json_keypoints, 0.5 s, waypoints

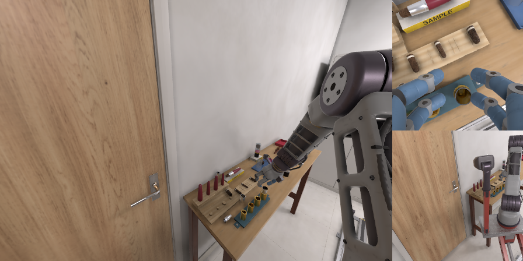R 862 -167 111, 43 10 -90, 24 -97 1, 33, tips 18 -25 147, 18 25 147, -18 25 147, -18 -25 146. Base. Camera 279 191 617, 94 1 -34, 1 -100 0
{"arm": {"points": [810.5, -179.0, 219.0, 855.5, -141.1, 111.1, 868.5, -192.9, 111.5], "thumb": [18.4, -24.6, 146.8], "index": [18.4, 24.8, 146.5], "middle": [-18.4, 25.4, 146.5], "ring": [-18.4, -25.0, 146.3]}, "base": [0.0, 0.0, 0.000]}

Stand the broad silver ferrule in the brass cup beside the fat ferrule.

{"arm": {"points": [803.7, -80.0, 183.0, 835.2, -34.2, 73.4, 859.3, -81.4, 73.4], "thumb": [18.4, -24.4, 146.8], "index": [18.4, 24.4, 146.8], "middle": [-18.4, 25.0, 146.6], "ring": [-18.4, -25.2, 146.4]}, "base": [0.1, -0.2, 0.000]}
